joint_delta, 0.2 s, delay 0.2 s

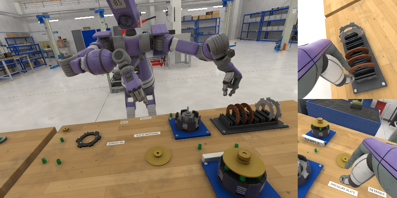R joints 99 28 -82 106 46 -70 89, 533 47 169, 0 37 -93, 100 0 0, 9, tips 15 29 124, 15 64 126, 6 44 74, -10 40 66. L joints 84 54 -49 84 48 -112 116, 532 419 162, 14 -22 -96, 18 -95 25, 4, tips 15 -33 125, 15 -61 126, 7 -44 74, -10 -40 66. Torso joints 470. Base. Camera 1115 47 440, -91 2 -41, 7 99 -9

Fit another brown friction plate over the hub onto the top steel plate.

R500500500500500500500499t500500500i500501500m500500500r500500501 L544449409420389497398501i500500500m500500500r500500500 B500500500
